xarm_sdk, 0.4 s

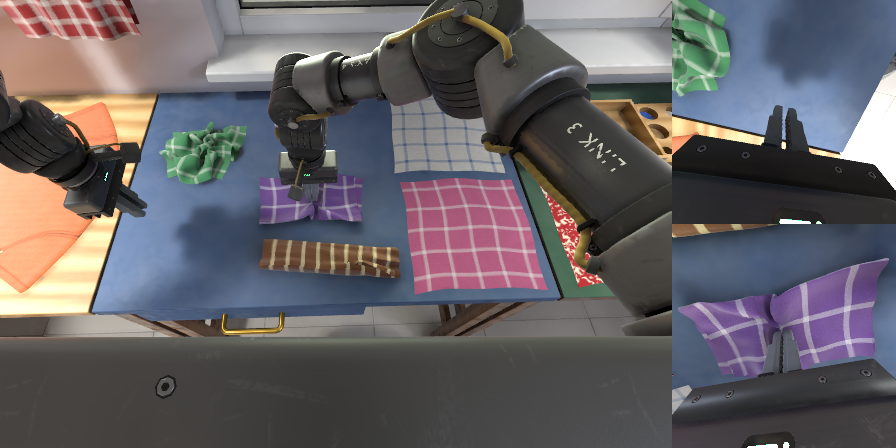R 515 53 796, 0 0 -100, -4 100 0, 2. L 433 372 877, 7 -13 -99, -100 -4 -7, 7. Base. Head 0 62. Camera 115 1 1410, 47 0 -88, 0 -100 0
right.set_servo_cartesian([515.4, 52.9, 796.0, -180.0, 0.2, -177.4])
right.set_gripper_position(15)
left.set_servo_cartesian([433.3, 371.9, 876.5, -176.1, -7.9, -88.1])
left.set_gripper_position(51)
base.move(0.0, 0.0, 0.0)
head.move(-0.1, 61.9)

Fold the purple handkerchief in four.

right.set_servo_cartesian([515.2, 53.1, 819.4, -180.0, 0.2, -177.4])
right.set_gripper_position(0)
left.set_servo_cartesian([433.0, 371.7, 876.7, -176.1, -7.8, -88.0])
left.set_gripper_position(64)
head.move(-0.2, 62.0)
